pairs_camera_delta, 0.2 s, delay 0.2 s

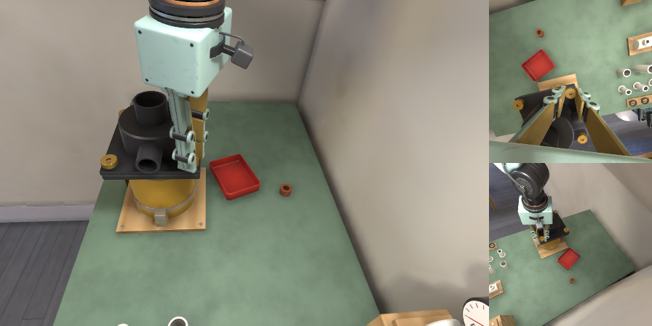R -98 -17 511, -12 69 72, -28 67 -69, 26. Camera 581, 9 -71 -70

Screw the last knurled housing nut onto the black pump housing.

position x=+0 y=-1 z=+1 rotation rx=-4.6 ry=+26.3 rz=+27.1 grip=-26
